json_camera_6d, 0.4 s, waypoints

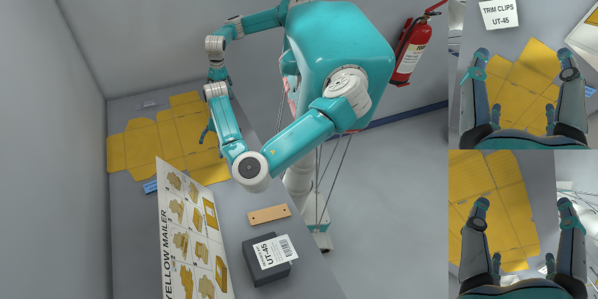R -22 -258 1202, 6 67 74, 71 49 -50, 126, tips 0 -73 123, 72 0 123, 0 72 123, -72 0 123. L -13 -34 1009, 6 66 75, 2 75 -66, 126, tips 0 73 123, 73 0 123, 0 -73 123, -73 0 123. Base. Camera 891, -6 -66 -75
{"right": {"position": [-0.022, -0.258, 1.202], "rotation": [0.698, -0.559, 0.448, 0.714, 0.490, -0.501], "gripper": 0.126, "thumb": [0.000, -0.073, 0.123], "index": [0.072, 0.000, 0.123], "middle": [0.000, 0.072, 0.123], "ring": [-0.072, 0.000, 0.123]}, "left": {"position": [-0.013, -0.034, 1.009], "rotation": [0.998, -0.057, -0.029, 0.024, 0.753, -0.657], "gripper": 0.126, "thumb": [0.000, 0.073, 0.123], "index": [0.073, 0.000, 0.123], "middle": [0.000, -0.073, 0.123], "ring": [-0.073, 0.000, 0.123]}, "base": [0.000, 0.000, 0.000]}

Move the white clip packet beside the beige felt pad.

{"right": {"position": [-0.021, -0.258, 1.202], "rotation": [0.698, -0.559, 0.448, 0.714, 0.489, -0.501], "gripper": 0.126, "thumb": [0.000, -0.073, 0.123], "index": [0.072, 0.000, 0.123], "middle": [0.000, 0.072, 0.123], "ring": [-0.072, 0.000, 0.123]}, "left": {"position": [-0.013, -0.034, 1.009], "rotation": [0.998, -0.057, -0.029, 0.024, 0.753, -0.658], "gripper": 0.126, "thumb": [0.000, 0.073, 0.123], "index": [0.073, 0.000, 0.123], "middle": [0.000, -0.073, 0.123], "ring": [-0.073, 0.000, 0.123]}, "base": [0.011, -0.007, 0.173]}
